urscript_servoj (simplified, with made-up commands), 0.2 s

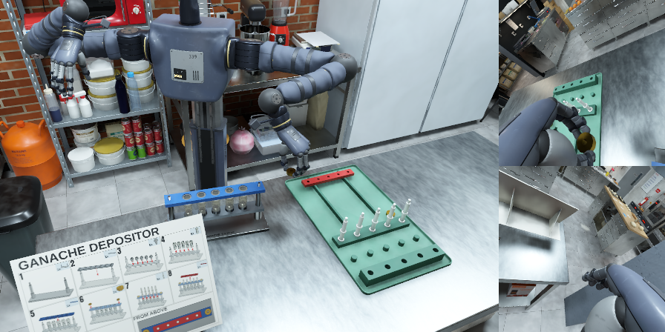R joints 87 73 -44 137 -92 103 -120, 378 -270 402, 0 0 -100, 100 0 0, 96, tips 15 -12 123, 21 106 124, 4 106 125, -13 107 122, -28 104 102. L joints 104 80 -108 126 54 -96 107, 438 425 218, 0 0 -100, -48 -88 0, 21, tips 15 -28 124, 23 -64 125, 6 -64 125, -10 -42 56, -22 -41 51. Torso joints 830. Base. Camera 1350 443 914, -79 -13 -60, -18 98 2
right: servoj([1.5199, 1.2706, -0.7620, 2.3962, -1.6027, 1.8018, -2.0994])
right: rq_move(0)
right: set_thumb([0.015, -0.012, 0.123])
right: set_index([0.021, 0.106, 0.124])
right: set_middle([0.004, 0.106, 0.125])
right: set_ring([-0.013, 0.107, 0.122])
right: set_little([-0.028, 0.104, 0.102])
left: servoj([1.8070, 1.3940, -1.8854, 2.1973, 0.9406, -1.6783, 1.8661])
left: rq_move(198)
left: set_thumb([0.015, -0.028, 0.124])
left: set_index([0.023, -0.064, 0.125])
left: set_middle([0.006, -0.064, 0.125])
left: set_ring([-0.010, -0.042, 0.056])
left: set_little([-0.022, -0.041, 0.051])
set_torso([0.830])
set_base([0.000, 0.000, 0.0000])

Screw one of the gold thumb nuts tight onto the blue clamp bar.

right: servoj([1.5154, 1.2717, -0.7645, 2.3916, -1.6079, 1.7973, -2.1051])
left: servoj([1.7713, 1.2323, -1.8591, 2.1694, 0.9965, -1.7522, 2.0263])
left: rq_move(238)
left: set_thumb([0.016, -0.043, 0.120])
left: set_index([0.022, -0.057, 0.123])
left: set_middle([0.006, -0.056, 0.122])
left: set_ring([-0.011, -0.042, 0.056])
left: set_little([-0.021, -0.041, 0.052])
